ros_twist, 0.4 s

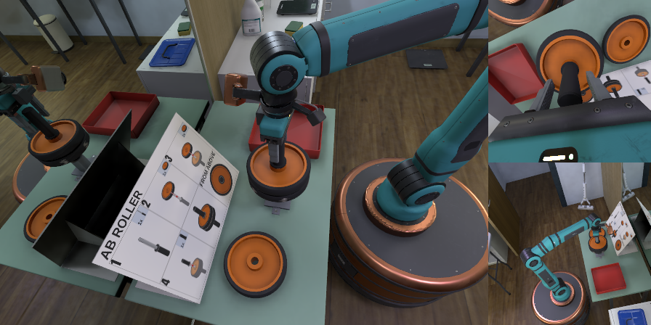R 484 253 252, 0 0 -100, 0 100 0, 62. Camera 368 645 734, 30 -53 -79, -93 -35 -12

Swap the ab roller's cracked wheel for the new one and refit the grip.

twist: {linear: {x: -0.001, y: 0.002, z: -0.001}, angular: {x: 0.00, y: -0.02, z: 0.00}}
gripper: {position: 0.022}
